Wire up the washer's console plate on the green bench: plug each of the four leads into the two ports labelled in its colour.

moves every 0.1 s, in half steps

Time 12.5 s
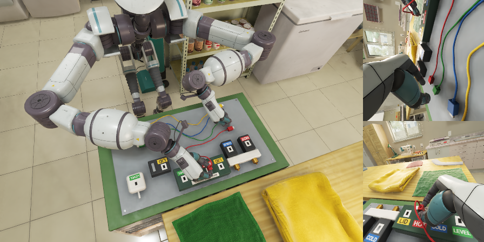C558 R534686315566573518531496405004t522542653i523577655m509555579e378656359 L562692380570568521471500596014t522466653i523418654m509445593e606650464

Rt501505499i500495499m500500502 L500504500e503492504
Le500498500
hold
hold
hold
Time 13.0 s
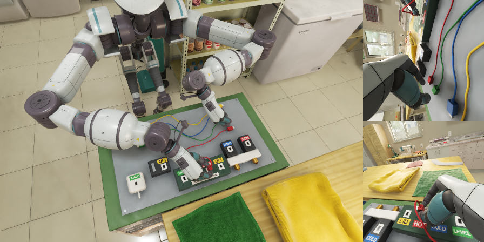C558 R534686315566573518531496405004t522542653i523577655m509555581e378656359 L562692380570569521471500596014t522466653i523418654m509445593e607649464

R505502503498502499500 L503510504t500497500i500502501
R508506506 L506520505t500497499i500501500
R506508505498502499500 L508524506t500493499i500505499m500501498
R502508501 L505522504t499500500i500501500m500501500
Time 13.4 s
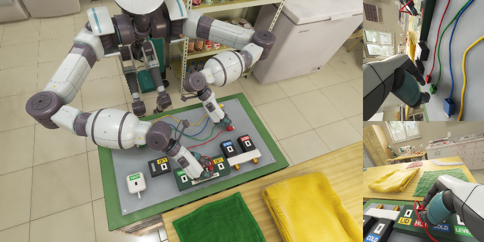C558 R535687316566573517530495405004t522542653i523577655m509555581e378657359 L563695381570569521471500596010t522463653i523420654m509445593e607651465

L501522503t500497499i501504499m500500499
L500524500t500502501i500499501m500500501
L500522500
L500518500500498500500
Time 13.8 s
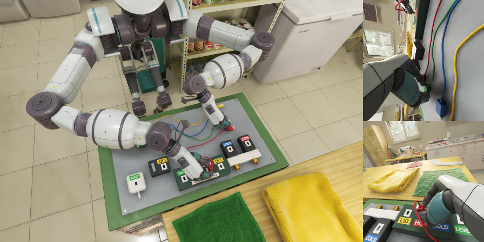C558 R535688316567573516529495405004t522542653i523577655m509555581e378658359 L563700381570568521471500596009t522463653i524421655m509446593e607653465

L500510500
hold
L500502500
hold
Li500501499
R500502500498498499500
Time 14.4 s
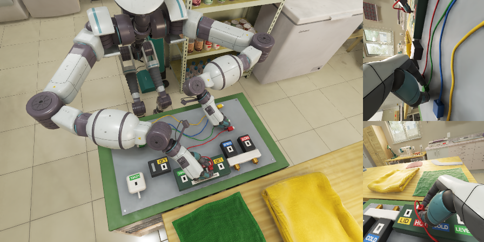C558 R535688316567573516529495405004t522542653i523577655m509555581e378658359 L563701381570568521470500595010t522463654i523420655m509446593e607654465

R500502500496498498500
R498502499
R500504500
R500506500
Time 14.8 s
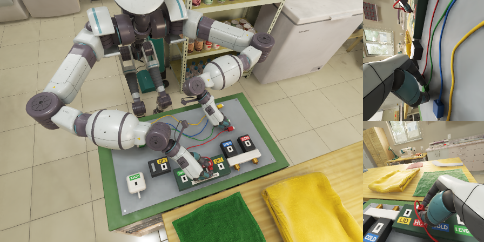C558 R534688316567573516530493405004t522542653i523577655m509555581e378658359 L563701381570568521470500595010t521463654i523420655m509446593e607654465

R500506500
R500508500 Li500502500
R500508500
R500506500
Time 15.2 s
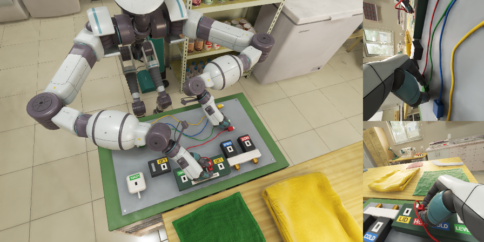C558 R534689316567573516530493405004t522542653i523577655m509555581e378659359 L563701381570568521470500595010t521463654i523421655m509446593e607654465

Rt500506498i501494498
Rt500507498i501493498m500500499
Rt500508498i501492498
R500504500t501512497i502488497 Lt500496500i500503500
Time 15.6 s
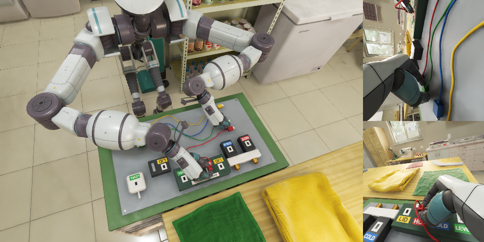C558 R534689316567572516530493405003t522542653i524577654m509555580e378659359 L563701381570568521470500595010t521463654i523421655m509446593e607654465

R502510501t501520493i503480493 Lt500497499i500502500
R503516499501500503500t503527490i505474490 Lt500492498i501507498m500500498
R503520499500500504500i505474490m500500499 Lt501486496i502514496m500501496
R503524499 Lt501485496i502516496
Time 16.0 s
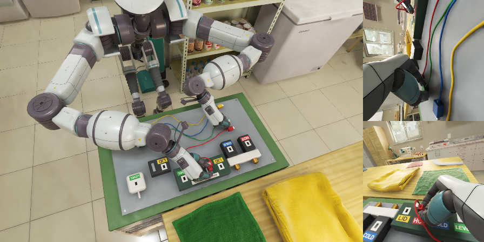C558 R534690316566573516530493405002t523543653i526576655m509555580e378660359 L563701381570568521470500596003t521458653i524423654m509446591e607654465

R503530499500500504500e507502499 Lt501489497i502511497m500500496
R504532500499500506500 Lt501494498i501506498m500500496
R504530500 Lt501495499i501504499m500500496
Lt501496499m500500496
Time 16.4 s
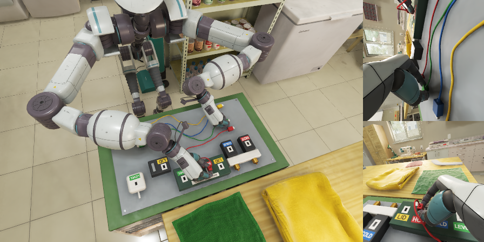C558 R534691316565574515530493405001t525544653i527576655m509555579e378659359 L563701382570568521470500596003t521458653i524424655m509446587e607654465

Li500504499m500500496
hold
Lt501496499i500503499m500499498
Lm500499500
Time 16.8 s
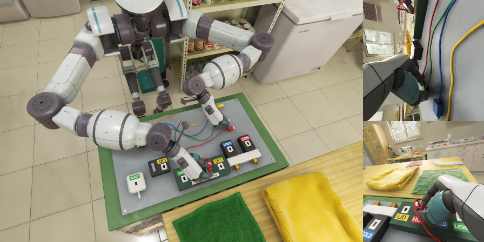C558 R534691316565574515530493405001t526544653i527576655m509555579e378659359 L563701382570568521470500596004t521458653i524423655m509446582e607654465

L503504495t501497499
L505504494m500500501
L505504494
Lt501495499i501504499
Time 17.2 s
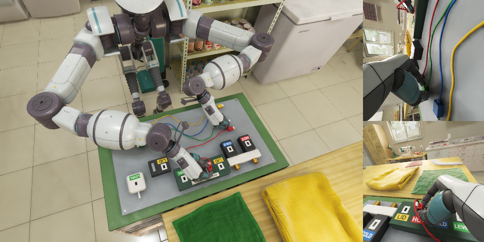C558 R534691316565574515530493405001t526544653i527576655m509555579e378659359 L563701381570568522470500595004t522459653i524423655m509445583e607654465

Li501505499m500500499
L502504496t501494499
R506530501 Lm500499498
R508534502499498506500
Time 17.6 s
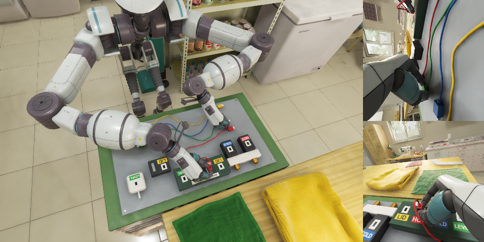C558 R534691316565574515530493405001t526544653i527576655m509555579e378659359 L563701381570568521470500595004t522458653i524423655m509445581e607654465

R509536500498498508500
R509540500499500506500 Lt500496499i500504499
R508544502 Lt500497499m500501501
Li500503499m500501502
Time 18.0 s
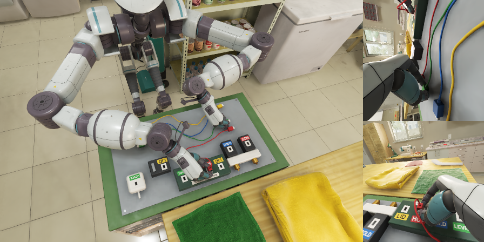C558 R534692316564576515531492405001t527545652i527577655m509555579e379658359 L563701381570568521470500596004t522458653i523423655m509445581e607654465

Lt501497499m500501503
hold
hold
R506520501t498524491 Lt501496499i501505499
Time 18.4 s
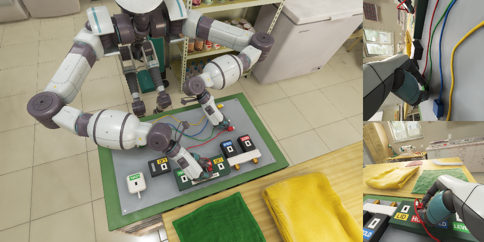C558 R534692316564576515531493405001t527545652i527577655m509555579e379659359 L563701381570568521470500596004t522458653i523423655m509446584e607654465

R504500500501500503500t496515494i500480493m500500503 L503498495497500501500m500499499
R504496500t496500499i499494498m500500507e500490500 L499470493485502504500e505484512
Rt496491500i498505500m500497511 L491436487471502506500i500504499m500500498e512478521
Rt497490501i498507500m500499510 L477414475457504510500t500495499m500500499e507480517
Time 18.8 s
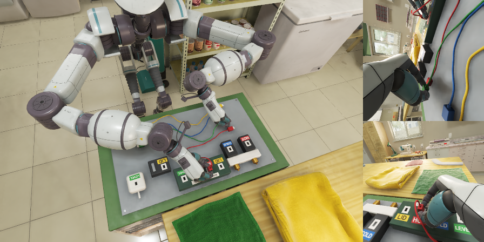C558 R534691316563576515531493405006t523540652i525579655m509553588e379657359 L562692378568573510471514595004t522459653i524423655m509445582e608652467

R496494503t497490501i497507500m500500507 L466414456452506517500e503488508
R482474500t498492501i498503500 L457424441451510523500t501494499i501505499m500500499e504494506
R464450500496500498500i499500500 L453436432452514525500t501493498i501506498m500500498
R440436509484500501500t500501500 L449444431455518529500t501492498i501508498
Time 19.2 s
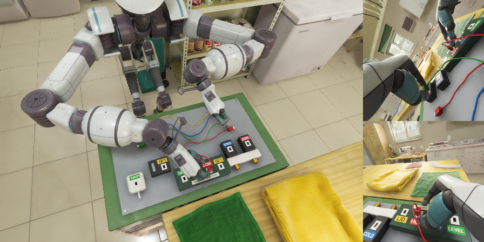C558 R529684316563576513531491405017t521531653i523583655m509554593e375654360 L552677364554581478473542587004t522458653i524423655m509445581e608650468

R421440521471500504500 L445452426458522531500t501491497i501509497m500499498
R406448528459502507500i500499500e408480529 L446462420463526535500t501490497i501510497e500524500
R401464534453504510500e406486532 L446470416470528539500e500526500
R401476538453506519500t500501500e416488535 L446478414479528543500t502489497m500500499e497530492
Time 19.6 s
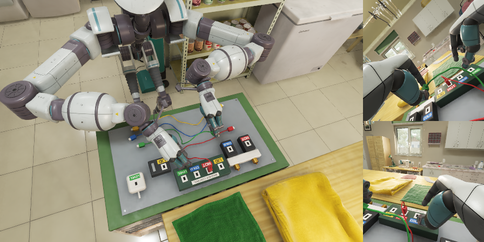C558 R509674321558580487530464412015t521533653i523582655m509554593e357651365 L539669346525583451475555580004t522458653i524424654m509444579e608655467

R403482539456508525500e429484532 L448486410486530547500e490532484
R403488539460512532500e441478529 L447494407493528550500e487532476
R403492539465516536500e454474526 L446502405501526552500e477532460
R406496538472520540500e468470520 L446516405508522553500e471532450
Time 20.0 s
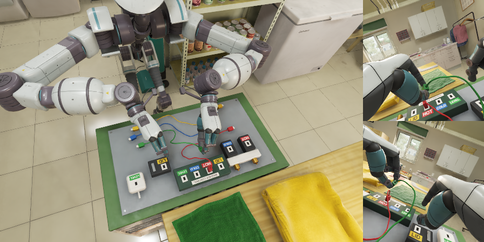C558 R487671329537583458532446422014t521534653i523582655m509554593e343647372 L526667326485584448472547584003t522458653i524424654m509444579e605660460

R406500538476522544500e480466515 L448532406512520553500e465534445
R406504537485522548500e488462510 L454554413517516551500e462542446
R406504537491522551500e495460506 L463572426522510551500e463546453
R406508537499522553500e499462506 L477580451527506549500e471546468
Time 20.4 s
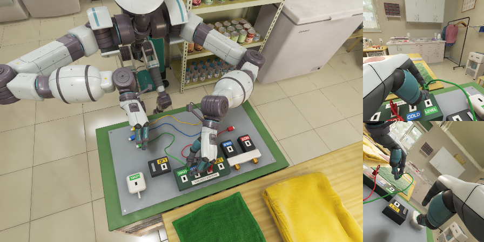C558 R465672336501584445537449422014t521534653i523582655m509554593e339640375 L515679310450579463467522592003t522458653i524424654m509444579e597668449

R407510535503520553500e500464504 L492570471529504545500e483538485
R407510535509518555500e500468504 L501548489520502528500
R407512535513514555500e494470508 L501524498t501491498i501509498
R411514532516512554500e496472507 L500510500t501492498i501508498
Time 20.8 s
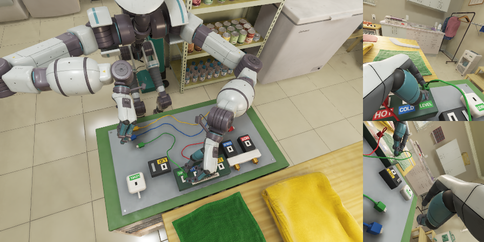C558 R443674343464580452544469416014t521534653i523582655m509554593e337634377 L514687308437573473466506594004t522458653i524423655m509444579e594673447

R419516529518510553500e501478503 L500506500t501496499i501504499
R438512521524506552500e515478496 Lm500500501
R461510512526504546500e525476490 Lm500500502
R481506506519502529500e522482491 Li500504499
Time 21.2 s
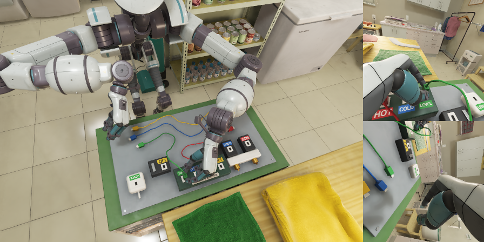C558 R430676348437569464547497412014t521534653i523582655m509554593e338630378 L514687308437573473466506594004t522458653i524423655m509444580e594673447

Lm500501502
hold
hold
hold
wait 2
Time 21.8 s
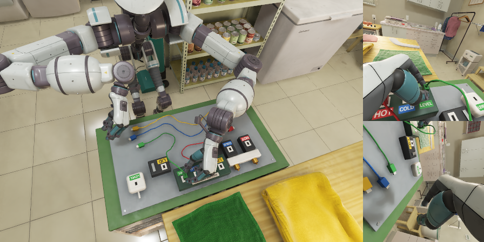C558 R430676348436569466547500412014t521534653i523582655m509554593e339629377 L514687308437573473466506594004t522458653i523423655m509445581e594673447

hold
L497500501
L496498503
R500500500499500502500 L498498504
hold
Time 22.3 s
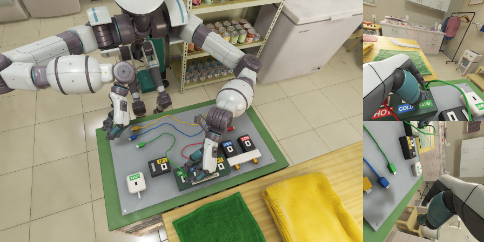C558 R430676348436568466547500412014t521534653i523582655m509554593e339629377 L514687308438573473466506594004t522458653i523423655m509445581e594673447

hold
hold
L500506500500498504500
L501512498502496510500
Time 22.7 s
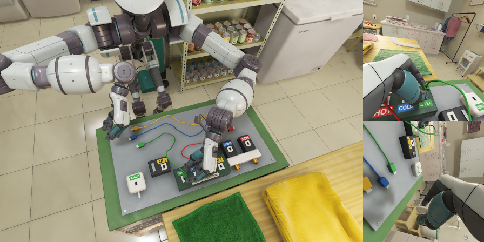C558 R430676348435568466547500412014t521534653i523582655m509554593e340628377 L514688308436572472465505594004t522458653i523423655m509445581e595674447

L501514498
L500512500
L500508500
L500506500
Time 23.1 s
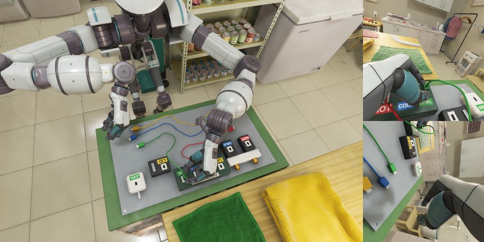C558 R430676348435568466547500412014t521534653i523582655m509554593e340629377 L514690308435571472464504593004t522458653i523423655m509445581e594676448

L500506500
L500508500
L500506500
Lt501494499i501505499
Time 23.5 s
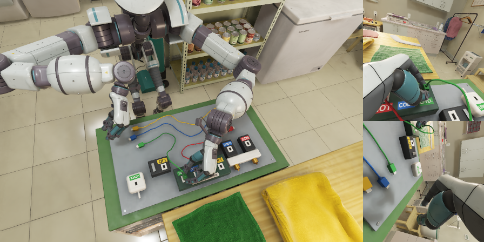C558 R430676348435568466547500412014t521534653i523582655m509554593e340629377 L514691308435571472464504593004t522458653i523423655m509445581e594676448

Lt501496499i501504499
Lt501495499i501505499
Lt501494498i501507498m500499499
Lt500496499i500504499
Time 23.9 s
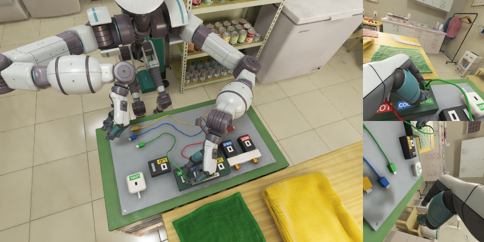C558 R430676348435568466547500412014t521534653i523582655m509554593e340629377 L514691308435571472464504593004t523458653i524423655m509445581e594676448

L498504499t500494498i500506498
L498508499501500498500t501490497i501510497
L498514499t501486496i502514496
L498516499502500496500t501483494i502517495m500500499
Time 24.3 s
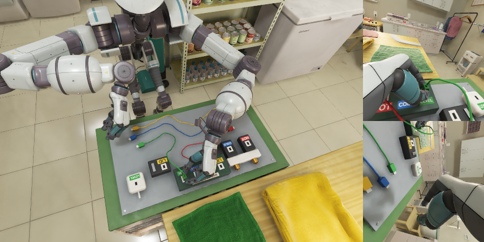C558 R430676348435568466547500412014t521534653i523582655m509554593e340628377 L514692308436571472464504593003t523457653i524424654m509444580e594677448

L498520499502500496500t501481493i503519493
L499522497502500496500t502478492i504522492m500500499
L499524497502500496500t502476491i504524491m500500499
L499530497t502475490i504525490
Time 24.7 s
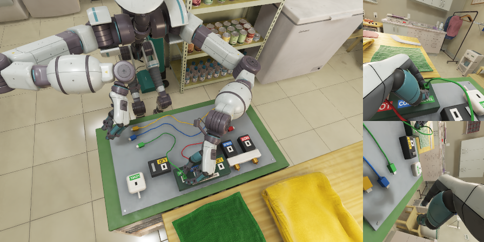C558 R430676348435568466547500412014t521534653i523582655m509554593e340628377 L514693308437573472465505593002t524456652i524424654m509444579e594677447

L499534497504500497500
L499540497i505526490
L499546497
Le498508499
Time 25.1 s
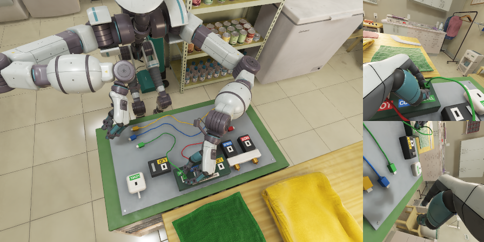C558 R430676349435568465547500412014t521534653i523582655m509554593e340629377 L514694309437573472465506593001t527456652i527424654m509444579e594678447

hold
hold
hold
R506506496 L497518496t499488496i500514496
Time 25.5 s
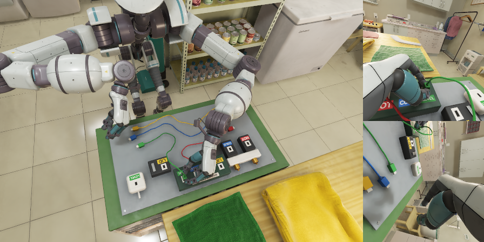C558 R430676349435568465547500412014t521534653i523582655m509554593e340629377 L514694309437573472464505593001t527456652i527423655m509444579e594677448

R514508498 L497498496503500499500t501500500i500501500
R521510502 L496496498t500501500i500499500
R524510505
R526510510 Lt501499500i500499500
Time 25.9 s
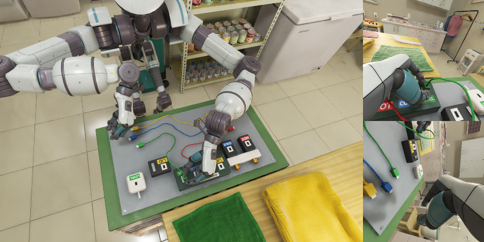C558 R435678349435568466547500412014t521534653i523582655m509554593e344629374 L514693309437573473464505593005t526458652i527422655m509444579e594677447

R531512510e536492482 L500492500t501500500i500499500
R533516510e541478484 L512468503t501502500i500498500
R532516511e544468488 L525438508t501502499
R531514513e542478487 L541416516503502499500t501502499
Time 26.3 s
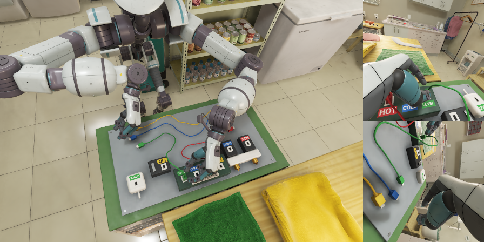C558 R441681352435568466547500412014t521534653i523582655m509554593e352625371 L517684309437573473465504593008t527460652i527420655m509444579e595673448

R532514511e538488485 L554412522504502497500t498504500i498500500m500501505
R531520510e539482488 L571420523504502495500t496504501i497499500m500500507
R529522510e537472492 L582438524t495504501i497499500m500500507
R527520509e537484492 L593470528505502498500i498499500m500500507
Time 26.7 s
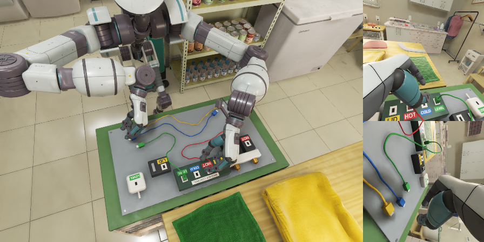C558 R448685354435568466547500412014t521534653i523582655m509554593e361620369 L533669315439575475466503594012t523464653i524419655m509445586e600664454

R527520509e535498488 L591506527505502498500t498502501m499501506
R523522507e528498489 L563550517504502497500m500500503
R518520504e525486494 L527578504504502497500m500500503
R513520504e524486496 L497582496
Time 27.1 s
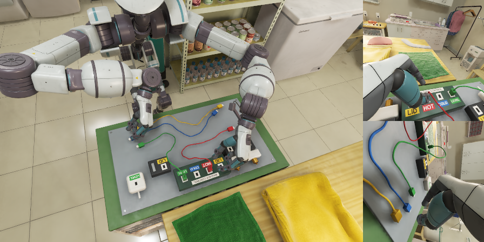C558 R452689355435568466547500412014t521534653i523582655m509554593e369619367 L544680318440577479467500594014t522466653i523418655m509445591e604667461

R510518503e517486497 L484560492
R507516504e512494497 L481542493m500500501
R504514502e508502497 L483534494
R502514501e502504496 L487524496
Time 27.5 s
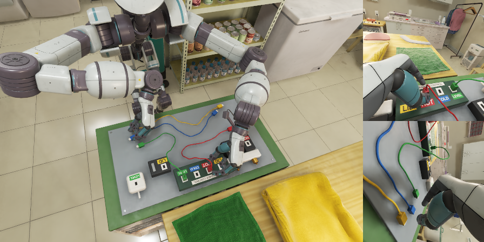C558 R454693356435568466547500412014t521534653i523582655m509554593e372618366 L540689317440577479467500595014t522466653i523418655m509446593e603671460

R500510500 L491516496
R500506500 L495508497
hold
hold
hold
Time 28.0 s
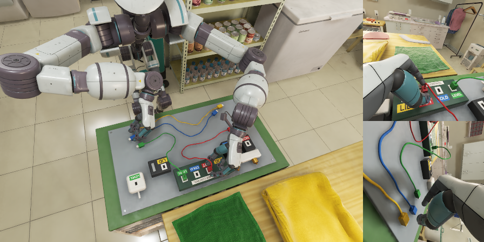C558 R454694356435568466547500412014t521534653i523582655m509554593e373618366 L539691316440577479467500594014t522466653i523418655m509446593e603672459

R501508503t500503500i500497500 Lt500496500i500503500
R504518506i500498500m500500499 Lt499494500i500505500
R503524504t501507499i501494499m500500497 Li500505500
R502526501t500501500i500499500m499500500 Lt500495500i501505500
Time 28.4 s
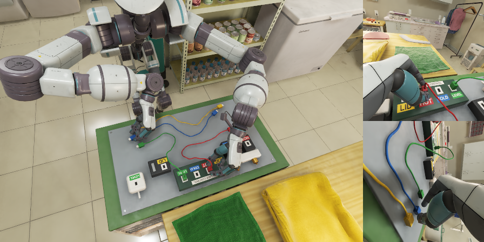C558 R454697357435568466547500412007t522539653i523578654m509554591e374620365 L539691316440577479467500594007t521461654i523423655m509446593e603672459

R500524500t500503499i500497499m499500500 Lt500500499i501505500
R500518500t500498501i500501501m500500502 Li500503500
R500510500t500499500 Lt500494499i500504499
L500500500t501489497i501507497m500500496
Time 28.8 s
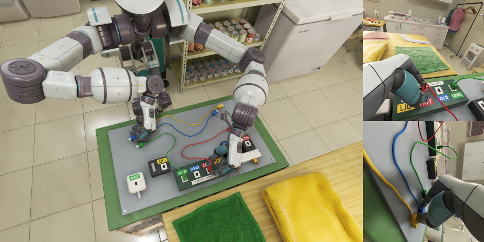C558 R454700357435568466547500412008t521538653i523578655m509554593e375622364 L539691316440577479467500594005t521461653i524425655m509445593e603672459

Rt500499500i500502500 Lt502485496i502510496
Lt501487496i502511496m500500496
Rt500501500i500499500 Lt501486496i502514496m500500496
R500502496 L500504500t502477493i504522492m500500496
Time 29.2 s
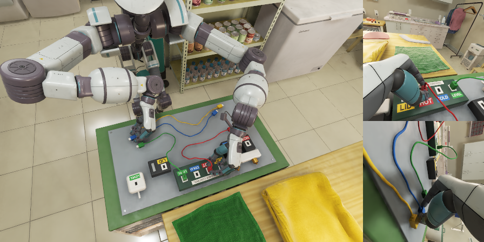C558 R454700357435568466547500412008t521538653i523578655m509554593e375622364 L539691317440577479467500594003t522459653i524425655m509445587e603672459

R501502494t501507499i501495499m500500499 L498510499499502497500t503473490i505526489m500500496
R501504494t502516496i503486496m500500496 L498516499500502496500m500500496
Rt503525492i504477492 L497522496502500496500i503526489m500500496
Rt502521493i503480493m500500496 L497526496502500496500m500500496
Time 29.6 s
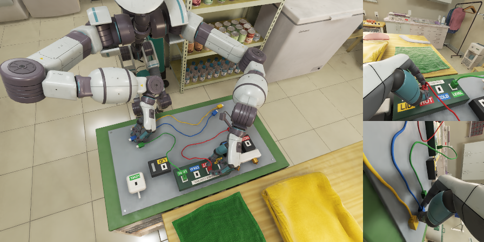C558 R454700356435568466547500412002t521542652i524575654m509554589e375623364 L539692317441578479467501595002t523458653i526426654m509445582e603672459

Rt502522492i503477491m500500496 L497530496m500500497
Rt502520494i503480493m500500496 L497534496504500497500
Rt502517494i503481493m500500496 L499540497504500497500m500499498
Rt503516495i503483494m500500496 L499546497
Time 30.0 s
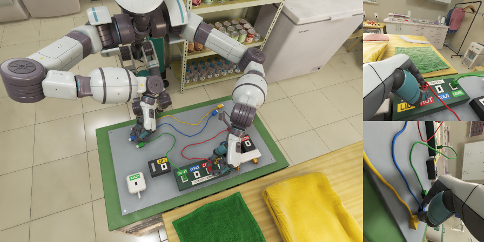C558 R454700356435568465547500412002t521542652i524575654m509555585e375623364 L539692317442579479468502595002t523458652i524426654m509445579e602673459

Rt503514496i503484495m500500496 L499552497e499510502
Rt502511497i502488496m500500496
Rt501505499i501493498m500500496
Rt501504499i501495499m500501497
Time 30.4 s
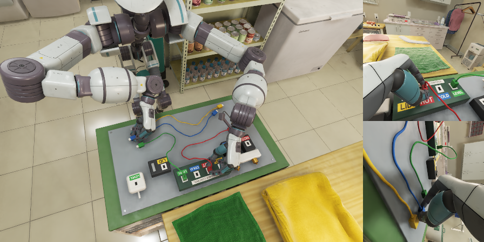C558 R454700357435568466547500412004t521541653i524575654m509555580e375623364 L539692317442578478468503595002t524457652i525425654m509444578e603672459

Rt501504499i501495499
R504498493499500497500m500501500 L498546495t501480494i503520493
R506470492491500487500t501506498i501493498e482484509 L497522496505500498500t500493498i501507498
R512438488482500473500t501505499i501495498e463474516 L497498496503500499500t499500500i499500500
